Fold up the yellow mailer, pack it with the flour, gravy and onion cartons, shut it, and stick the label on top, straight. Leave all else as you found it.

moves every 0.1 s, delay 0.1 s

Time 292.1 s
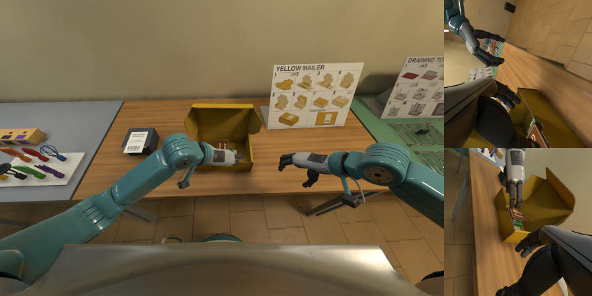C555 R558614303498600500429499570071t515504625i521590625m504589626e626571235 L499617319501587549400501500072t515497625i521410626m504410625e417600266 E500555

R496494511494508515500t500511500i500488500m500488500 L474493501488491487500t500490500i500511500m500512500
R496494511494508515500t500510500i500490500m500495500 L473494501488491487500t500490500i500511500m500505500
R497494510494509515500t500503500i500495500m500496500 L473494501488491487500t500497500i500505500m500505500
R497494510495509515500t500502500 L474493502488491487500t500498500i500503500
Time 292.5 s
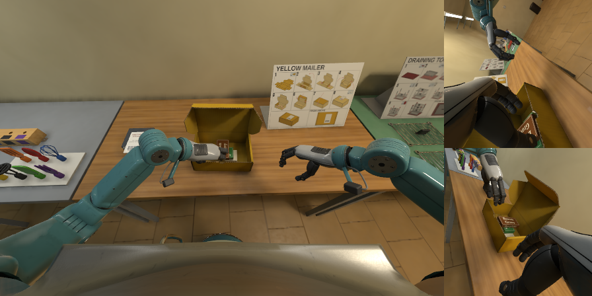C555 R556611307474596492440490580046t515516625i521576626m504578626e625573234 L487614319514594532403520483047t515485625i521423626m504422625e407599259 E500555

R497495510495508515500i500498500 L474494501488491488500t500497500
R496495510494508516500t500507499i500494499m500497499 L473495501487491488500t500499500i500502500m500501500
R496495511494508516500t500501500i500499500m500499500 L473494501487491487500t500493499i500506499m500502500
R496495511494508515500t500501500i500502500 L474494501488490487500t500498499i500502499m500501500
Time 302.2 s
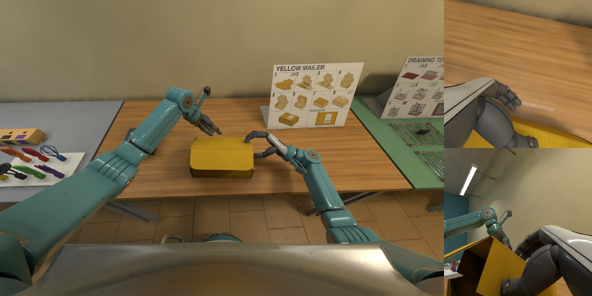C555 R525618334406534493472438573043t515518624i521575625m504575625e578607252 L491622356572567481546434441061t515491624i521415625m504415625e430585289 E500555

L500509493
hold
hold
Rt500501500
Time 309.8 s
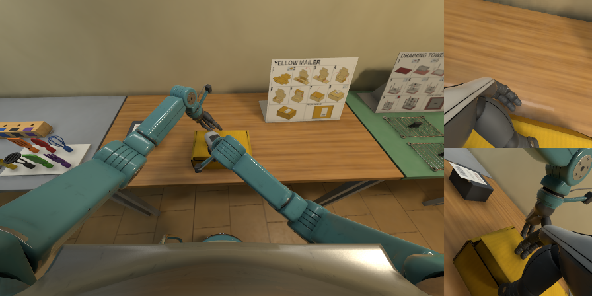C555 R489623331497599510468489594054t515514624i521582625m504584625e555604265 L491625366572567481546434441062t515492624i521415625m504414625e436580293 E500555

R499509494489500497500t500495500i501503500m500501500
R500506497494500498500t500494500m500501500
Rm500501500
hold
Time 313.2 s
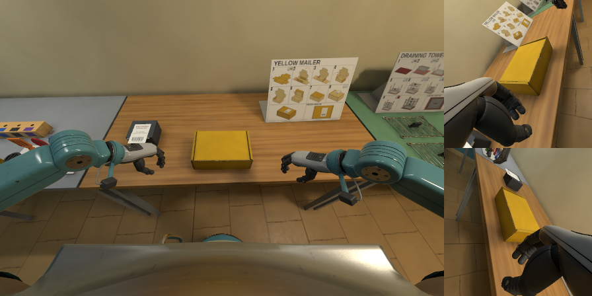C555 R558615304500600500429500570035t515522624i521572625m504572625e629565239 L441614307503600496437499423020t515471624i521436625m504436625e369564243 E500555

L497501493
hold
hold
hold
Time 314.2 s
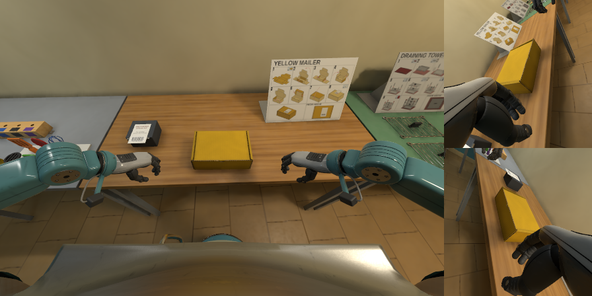C555 R558615304500600500429500570035t515522624i521572625m504572625e629565239 L438615303500600500430500429020t515471624i521436625m504436625e366557240 E500555

B501511501
B502522501
B503533502
B504544502
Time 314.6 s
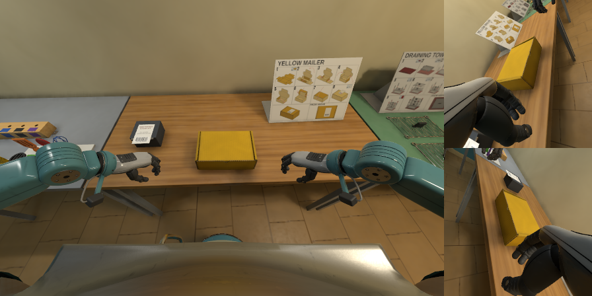C555 R558615304500600500429500570035t515522624i521572625m504572625e629565239 L438615303500600500430500429020t515471624i521436625m504436625e366557239 E500555

L499500500 B505552503
B505558503
B505562504
B505565504
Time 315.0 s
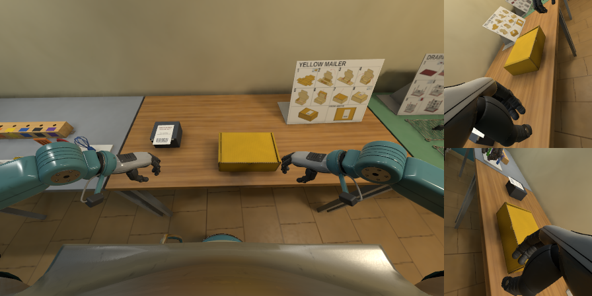C555 R558615304500600500429500570035t515522624i521572625m504572625e632565238 L438615303500600500430500429020t515471624i521436625m504436625e370557239 E500555

B506564504
R499500500 B506561503
B505557503
B504550503
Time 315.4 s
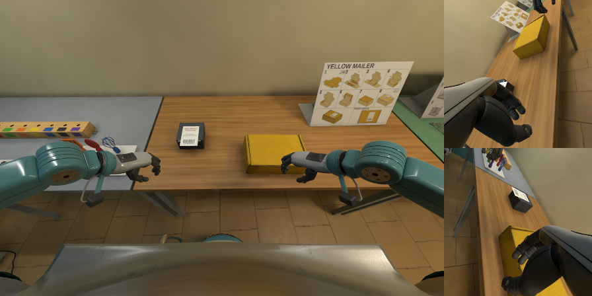C555 R558615304500600500429500570035t515522624i521572625m504572625e633565238 L438615303500600500430500429020t515471624i521436625m504436625e370557239 E500555

B503541502
B503532502
B502521501
B501509500
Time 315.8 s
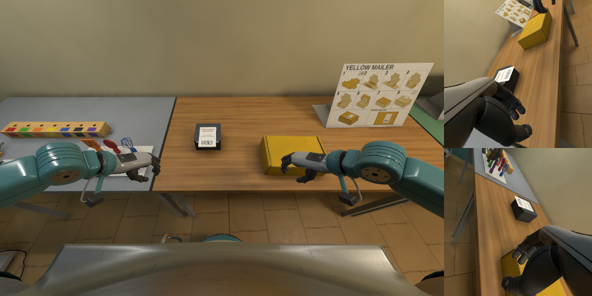C555 R558615304501600500429500570035t515522624i521572625m504572625e631565238 L438615303500600500430500429020t515471624i521436625m504436625e368557240 E500555

hold
hold
hold
hold
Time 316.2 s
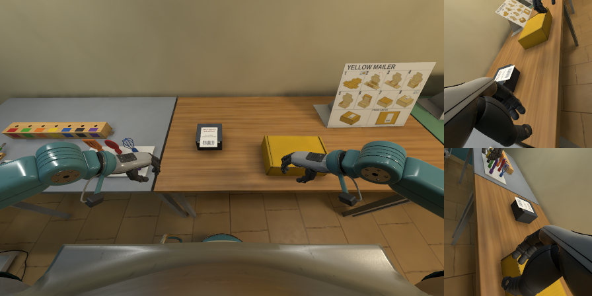C555 R558615304500600500429500570035t515522624i521572625m504572625e628565239 L438615303500600500430500429020t515471624i521436625m504436625e366557240 E500555

hold
hold
hold
Re503491504
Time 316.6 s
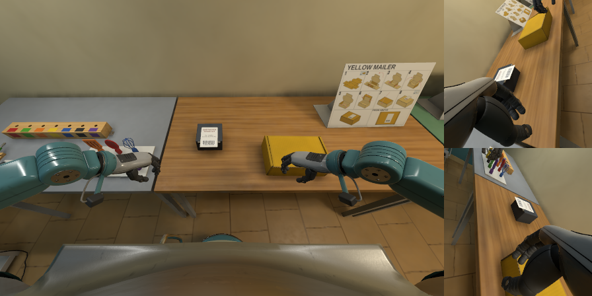C555 R558615304500600500429500570035t515522624i521572625m504572625e629565239 L438615303500600500430500429020t515471624i521436625m504436625e366557240 E500555

Re506481508
Re506478509
Re505480509
Re504482508
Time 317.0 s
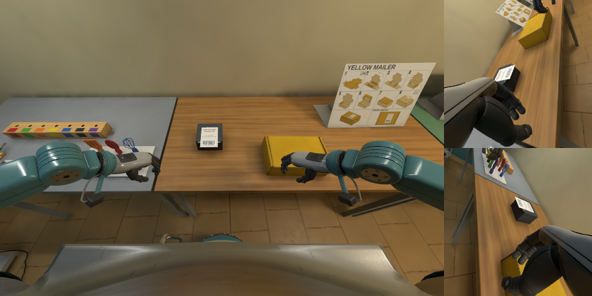C555 R558615304501600500429500570035t515522624i521572625m504572625e631557242 L438615303500600500430500429020t515471624i521436625m504436625e366557240 E500555

Re503484507
Re502487506
Re501490505
Re501491504
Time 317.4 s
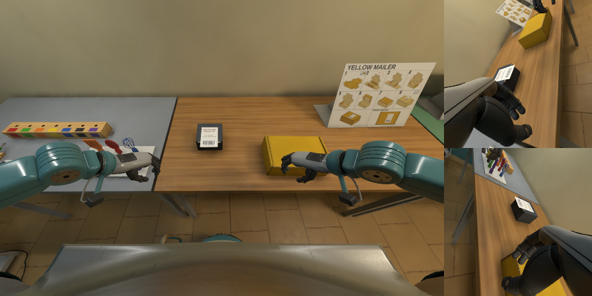C555 R558615304500600500429500570035t515522624i521572625m504572625e632551245 L438615303500600500430500429020t515471624i521436625m504436625e366557240 E500555

Re501491504
hold
Re501491504
hold
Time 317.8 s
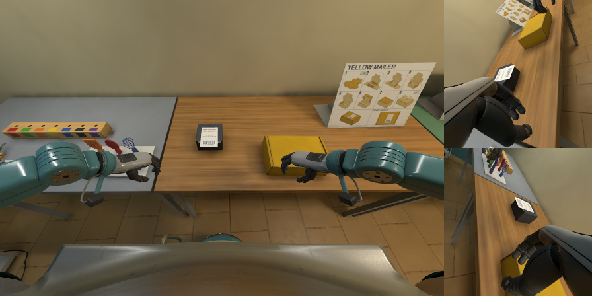C555 R558615303500600500429500570035t515522624i521572625m504572625e633548246 L438615303500600500430500429020t515471624i521436625m504436625e366557239 E500555

Re500492504
hold
Re500493504
hold
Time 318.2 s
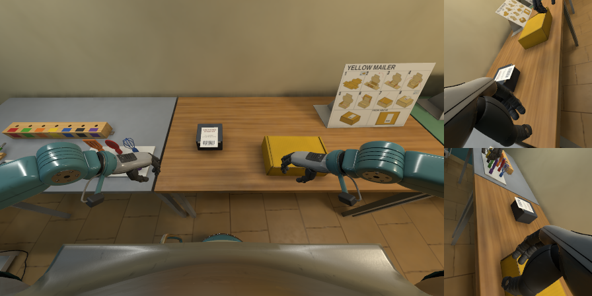C555 R558615304500600500429500570035t515522624i521572625m504572625e633546247 L438615303500600500430500429020t515471624i521436625m504436625e366557240 E500555

Re500492504
hold
Re500491505
R499501500
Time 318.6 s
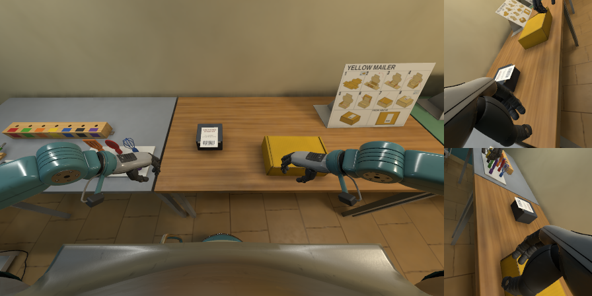C555 R558615304500600500429500570035t515522624i521572625m504572625e633542249 L438615303500600500430500429020t515471624i521436625m504436625e366557240 E500555

R490500508504500505500
R478501516508499512500
R471500521511499515500e494509517
R470500522512499515500e493513517
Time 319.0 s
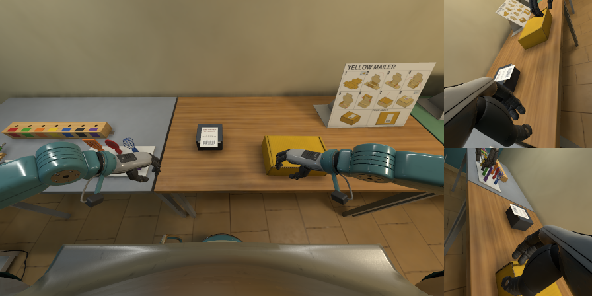C555 R550615310487599510429484569035t515522624i521572625m504572625e631544254 L438615303500600500430500429020t515471624i521436625m504436625e366557240 E500555

R470501520513500515500
R470502519513501515500
R470502518514503514500
R470501519514505513500
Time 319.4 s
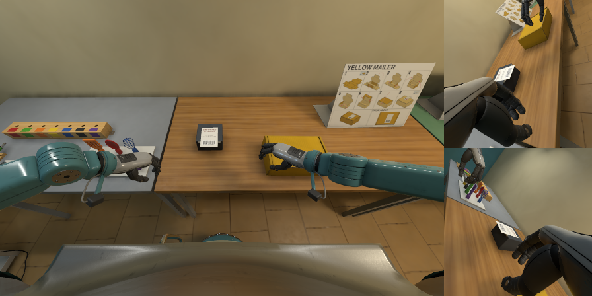C555 R538615318469592525435460565035t515522624i521572625m504572625e628552258 L438615303500600500430500429020t515471624i521436625m504436625e366557240 E500555

R471501518515507512500
R471501517515508512500e477554491
R471502515515509511500
R471502513514510510500
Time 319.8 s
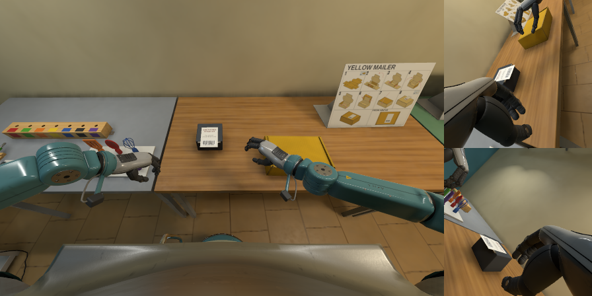C555 R525615326457578546449437559035t515522624i521572625m504572625e621573256 L438615303500600500430500429020t515471624i521436625m504436625e366557240 E500555

R470502510514512509500
R470502508513514508500e455548483
R469502506512515506500
R468501505511515505500
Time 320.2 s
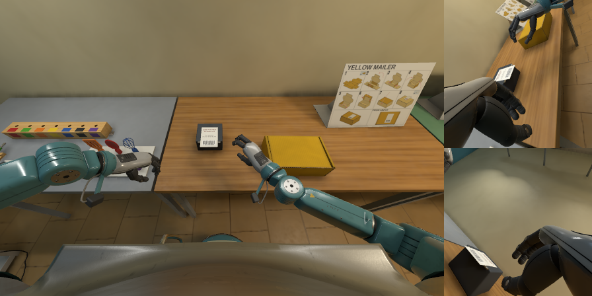C555 R512616330459562567468421553035t515522624i521572625m504572625e605594250 L438615303500600500430500429020t515471624i521436625m504436625e366557240 E500555

R468502502510516504500
R468502499509517503500
R467501496508518502500
R467501495507518502500
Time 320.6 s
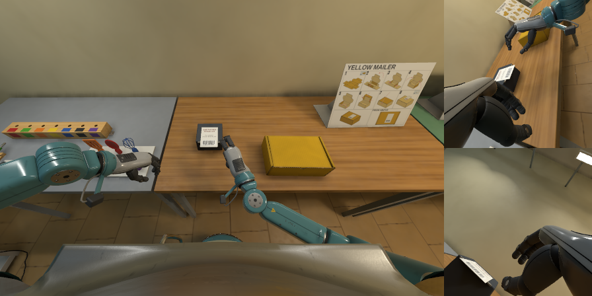C555 R499616331474549583485413547035t515522624i521572625m504572625e582608244 L438615303500600500430500429020t515471624i521436625m504436625e366557240 E500555

R467501494505519501500
R468502494504519500500e442502501
R478516502502513500500e459497512
R491534514e477495521
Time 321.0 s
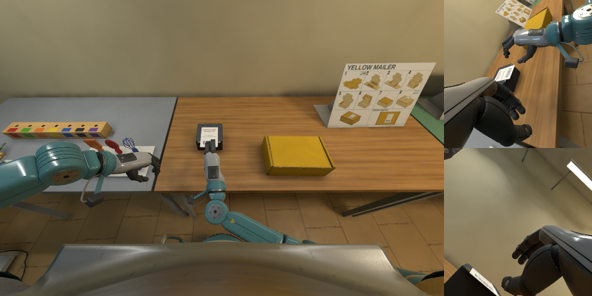C555 R486617330496542591499409542035t515522624i521572625m504572625e557611243 L438615303500600500430500429020t515471624i521436625m504436625e366557240 E500555

R500531515500501500500e491496518
R501514507
hold
hold
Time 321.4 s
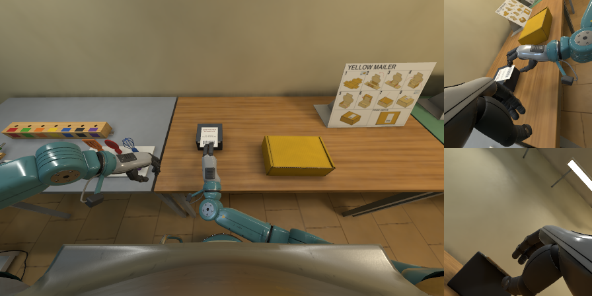C555 R486626334499542591500409542035t515522624i521572625m504572625e550610249 L438615303500600500430500429020t515471624i521436625m504436625e366557240 E500555

hold
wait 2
R500501500
hold
hold
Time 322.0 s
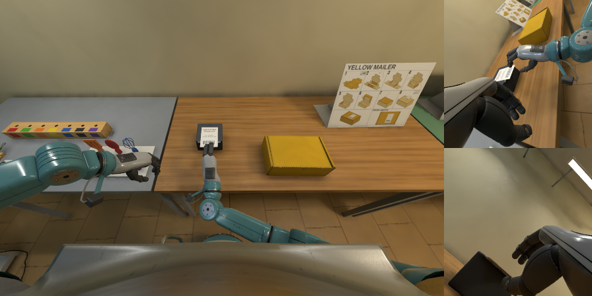C555 R486626334498542591500409542035t515522624i521572625m504572625e550610249 L438615303500600500430500429020t515471624i521436625m504436625e366557240 E500555

R500503514e499495516
R500506527e496490530
R500505529e495489531
R499503522e496491523
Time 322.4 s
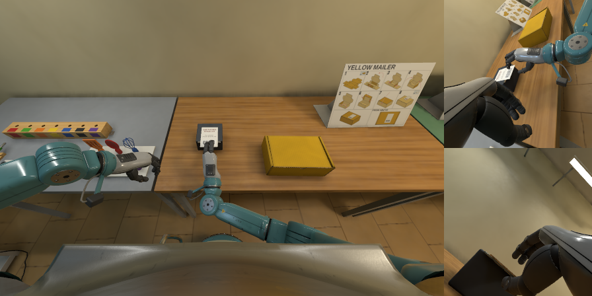C555 R486628340498542591500409542035t515522624i521572625m504572625e549608255 L438615303500600500430500429020t515471624i521436625m504436625e366557240 E500555

R500501512e498495513
Re500498505
R500500500
hold
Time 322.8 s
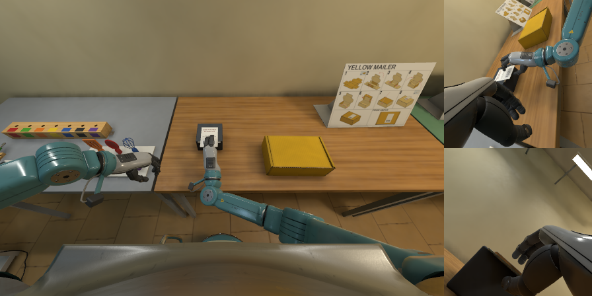C555 R485628345498542591500409542035t515522624i521572625m504572625e548605262 L438615303500600500430500429020t515471624i521436625m504436625e366557239 E500555

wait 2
Rt500504500i500495500m500495500
hold
Rt500504500m500495500
Rt500503500i500495500m500495500
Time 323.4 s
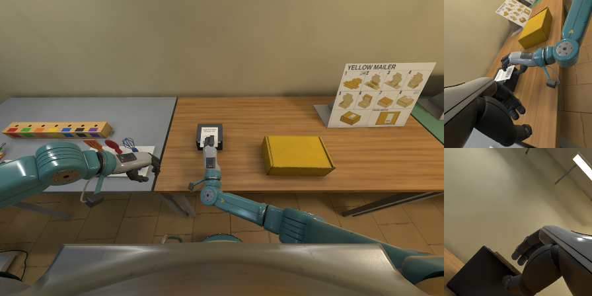C555 R485628345498542591500409542029t516525624i521568625m504568625e548605262 L438615303500600500430500429020t515471624i521436625m504436625e366557240 E500555

Rt499503500m500495500
Rt499503500i500495500m500495500
Rt500504500i500495500m500495500
Rt500504500i500495500m500495500
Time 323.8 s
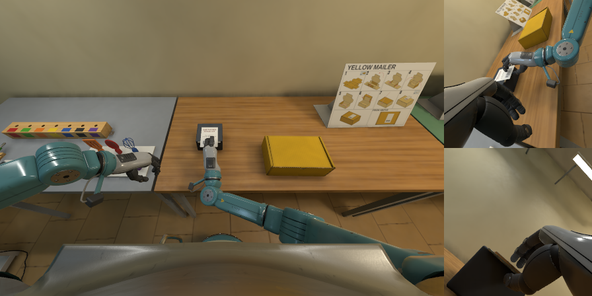C555 R485628345498542591500409542019t515528624i521562625m504562625e548605262 L438615303500600500430500429020t515471624i521436625m504436625e366557240 E500555

Rt500504500i500495500m500495500
Rt500504500i500495500m500495500
Rt500504500i500495500m500494500
Rt500504500i500495500m500494500
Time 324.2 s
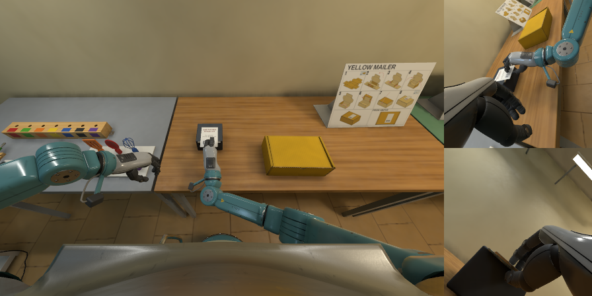C555 R485628345498542591500409542008t515533624i521556626m504556626e548605262 L438615303500600500430500429020t515471624i521436625m504436625e366557240 E500555

Rt500504500i500495500m500499499
Rt500504500i500497500
Rt500504500i500499499
Rt500505500
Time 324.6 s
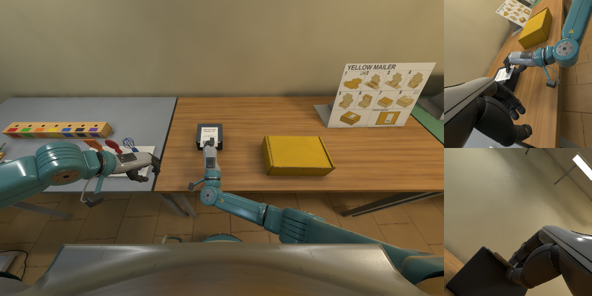C555 R485628345498542591500409542002t515537624i521553626m504554625e548605262 L438615303500600500430500429020t515471624i521436625m504436625e366557240 E500555

Rt500502499i500495498
Rt500506498i499490498m500497499
Rt501510496i499487496m500495498
R500499499t501512496
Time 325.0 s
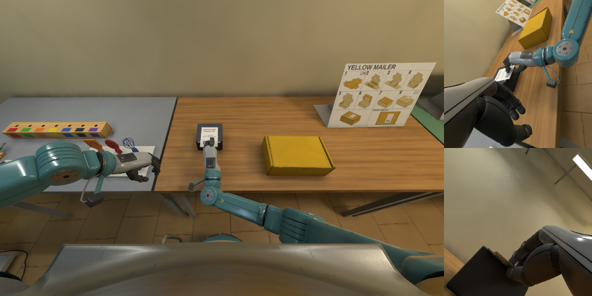C555 R485628345498542591500409542000t515539624i522553626m504554625e548605262 L438615303500600500430500429020t515471624i521436625m504436625e366557240 E500555

R500498496
R500494495e507499503
R499489494e509499505
R499479492e511500502
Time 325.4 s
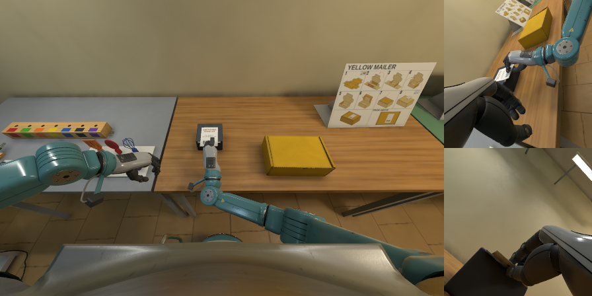C555 R486627345499542591500409542000t516540624i522552626m504552625e550605262 L438615303500600500430500429020t515471624i521436625m504436625e366557239 E500555

R500469493
R500463494t501507497i498493497
R500461493t501506498i498495498m500498499
R500469494
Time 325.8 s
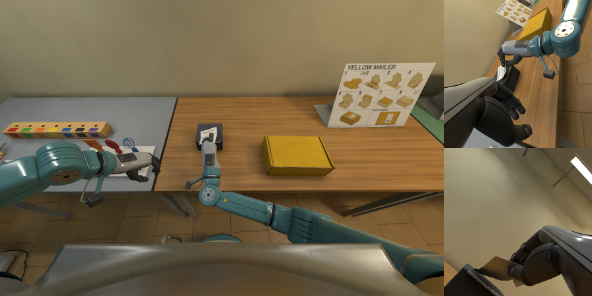C555 R485615342498542591500409542000t515541624i522549625m504552624e554606262 L438615303500600500430500429020t515471624i521436625m504436625e366557239 E500555

R500485497
hold
hold
R500499500501503504500
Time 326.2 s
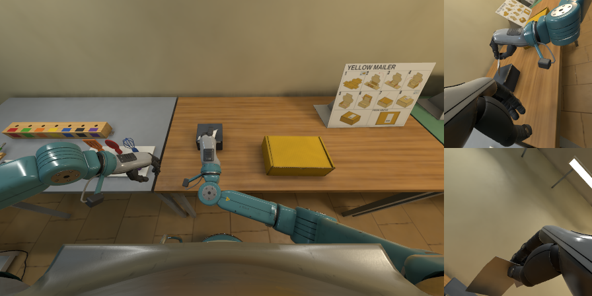C555 R485607340498542591500409542000t515540624i521550625m504552624e556606262 L438615303500600500430500429020t515471624i521436625m504436625e366557239 E500555

R500497500502505508500
R500497500502506510500
R499497500502506510500
R499497500502507509500e487497505
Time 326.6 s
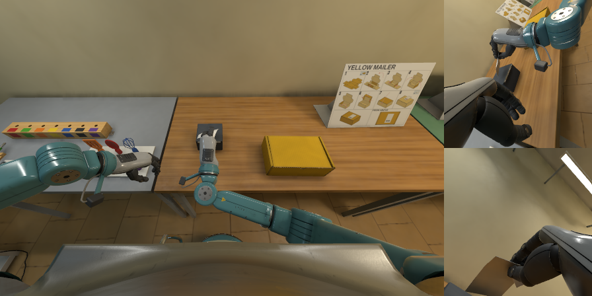C555 R486606340500540592513409540000t515540624i521550625m504552624e551606261 L438615303500600500430500429020t515471624i521436625m504436625e366557240 E500555

R500496500502507509500e489494510
R500496500502506510500e489493510
R500497500502506509500e489493509
R499499500501504506500
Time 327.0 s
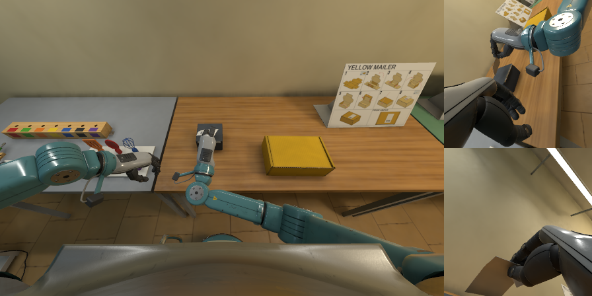C555 R486605340503538593527411536000t515540624i521550625m504552624e547604264 L438615303500600500430500429020t515471624i521436625m504436625e366557239 E500555

hold
R500500500
hold
hold
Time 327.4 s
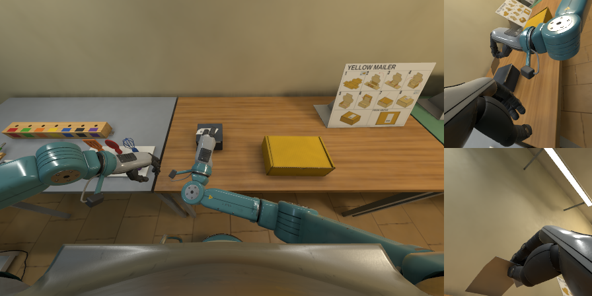C555 R485604340504537593533412534000t515540624i521550625m504552624e545603265 L438615303500600500430500429020t515471624i521436625m504436625e366557240 E500555

hold
B500497500
B499489500
B497478499
B496467499
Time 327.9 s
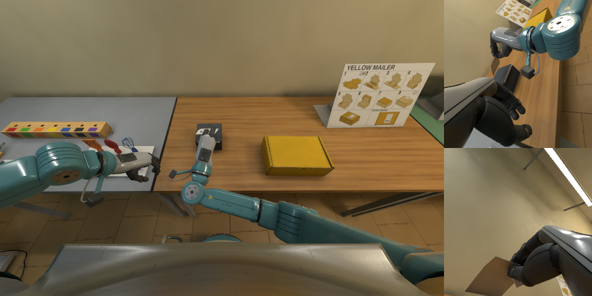C555 R486604340504537593533412534000t515540624i521550625m504552624e547603265 L439615303500600500430501429020t515471624i521436625m504436625e369557239 E500555

B495457499
B494448499
B493442498
B493438498
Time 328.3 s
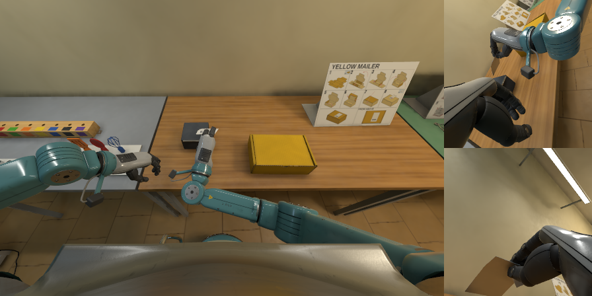C555 R486604340504537593533412534000t515540624i521550625m504552624e545603265 L438615303500600500430500429020t515471624i521436625m504436625e367557239 E500555

B493436498
B493435498
B493437498
B493441498
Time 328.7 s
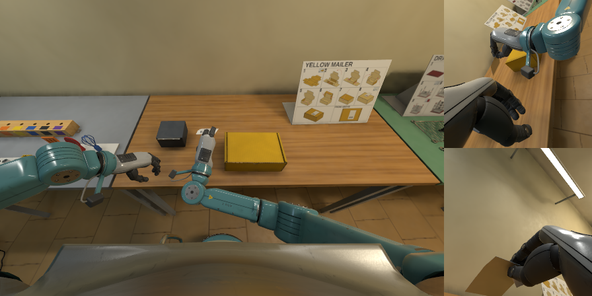C555 R485604340504537593533412534000t515540624i521550625m504552624e545603265 L438615303500600500430500429020t515471624i521436625m504436625e366557239 E500555

B494448498
B495456499
Rt503507497i500496498 B496465499
B497475499
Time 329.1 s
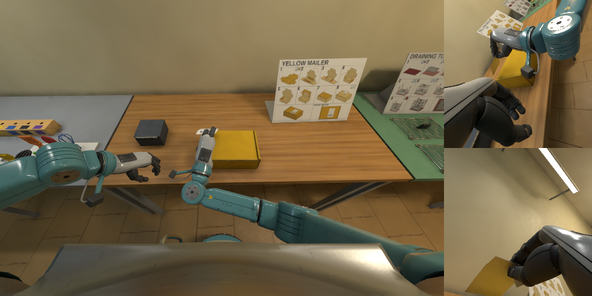C555 R485604340504537593533412534000t515540624i521550625m504552624e544603265 L438615303500600500430500429020t515471624i521436625m504436625e366557240 E500555

B498486500
hold
hold
hold
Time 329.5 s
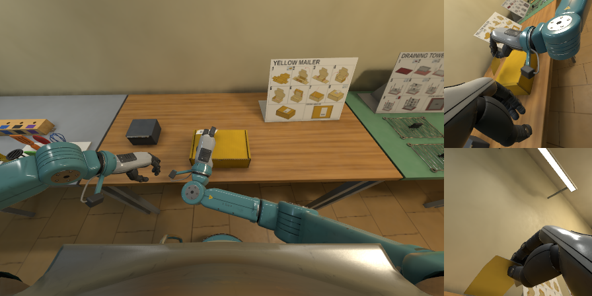C555 R485604340504537593533412534000t515541623i521550625m504552624e544603265 L438615303500600500430500429020t515471624i521436625m504436625e366557240 E500555

hold
hold
hold
hold
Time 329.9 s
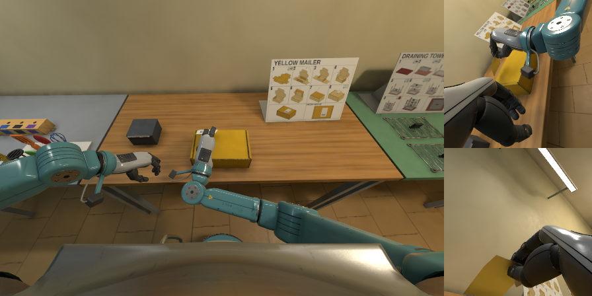C555 R485604340504537593533412534000t515541623i521550625m504552624e545603265 L438615303500600500430500429020t515471624i521436625m504436625e366557240 E500555

R514502499e517500506 L512499518501507501500t500496500i500505500m500505500
R528503499500499500500e532501508 L525497535502514501500
R535505500e538502503 L533495543503518501500t500496500i500506500m500505500
R532504499500499500500e533502499 L532495543503518501500t500497500i500506500m500505500
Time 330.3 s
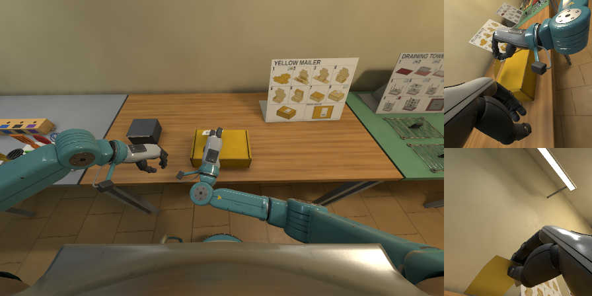C555 R493605340503537593532412534000t515541623i521550625m504552624e551603267 L445614312499600502421501438013t515468624i521440626m504440625e371567246 E500555

R520503498 L531495542503518501500t500497500i500506500m500505500
L531495542504518501500t500497501i500506500m500505500
L531495542504518501500t500497500i500505499m500505500
L531496542503518501500t500496500m500504500
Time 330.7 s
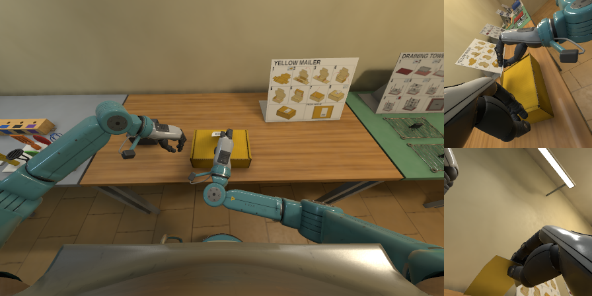C555 R500606340503537593532412535000t515541623i521550625m504552624e561604266 L458612330499600507408502462003t516465625i521447626m504446625e386578266 E500555

L531496542503518502500t499495500i500502500
L530496542504517502500t499495500
L530495542504517501500t500495500
L528496539504516501500t501492498i499506498m501503499
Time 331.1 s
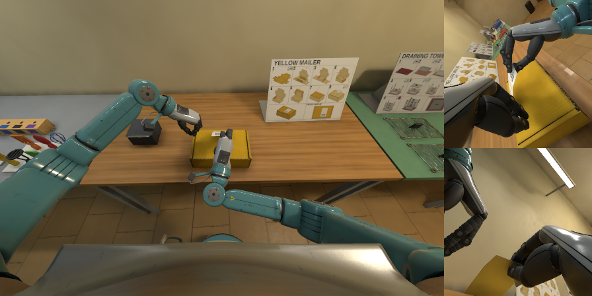C555 R500606340503537593532412534000t515541623i521550625m504552624e560604267 L473610351499599512400501491000t515460625i521448626m504449625e409575289 E500555

L518497525503510501500t502485494i499511495m501505497
hold
L499500501501500500500t501491496i499507497m500502499
Lt501496499i499503499m500500501
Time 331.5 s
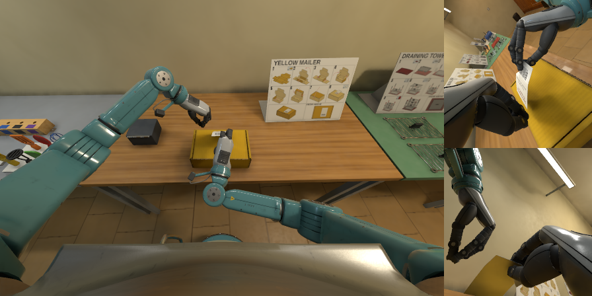C555 R500606340503537593532412534000t515541623i521550625m504552624e560604267 L477609357500599514400500500000t515457624i522450625m505451624e417572295 E500555

Lt500498499i500502499
R501501500
R500507500 Lt500498499
R500514499
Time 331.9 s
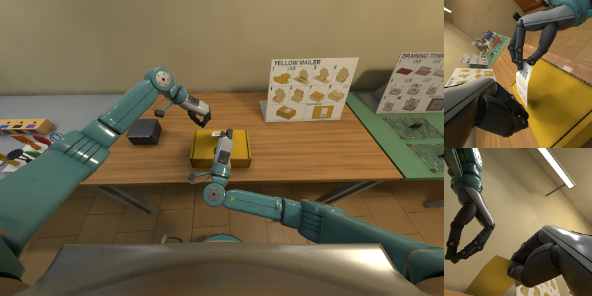C555 R500607340503537593532412534000t515541623i521550625m504552624e560604266 L477610357500599514400500500000t515459624i522449625m505451625e417572294 E500555

R499517498
R500517496
R500517495
R500516494
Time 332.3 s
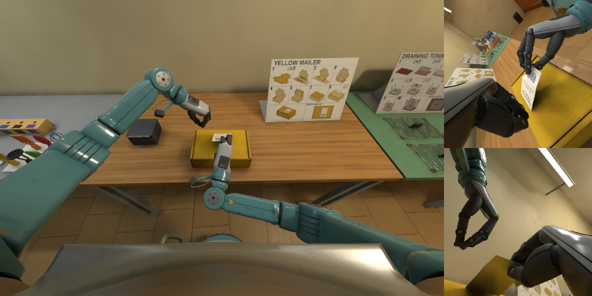C555 R500615338503537593532412534000t515541623i521550625m504552624e559605264 L477610357500599514400500500000t515459624i522449625m505451625e416572294 E500555

R499516493
R500515494
R500510496
Lt501497499
